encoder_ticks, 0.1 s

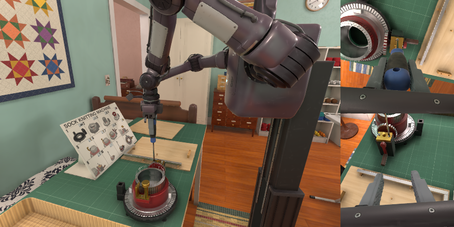R joints 81 58 -100 81 -57 46 19, 492 -218 223, -13 75 -64, 99 17 0, 44. L joints 124 2 -130 102 -46 27 8, 433 -9 262, -2 0 -100, -1 -100 1, 33. Torso joints 906. Base. Camera 284 657 560, 11 -94 -32, -99 -11 0
2974,2713,907,2969,1396,2576,2262,44,3456,2069,574,3208,1525,2350,2135,33,906,0,0,2048

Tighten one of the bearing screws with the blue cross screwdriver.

2975,2712,907,2968,1395,2577,2262,44,3465,2054,557,3210,1546,2352,2034,0,905,0,0,2048
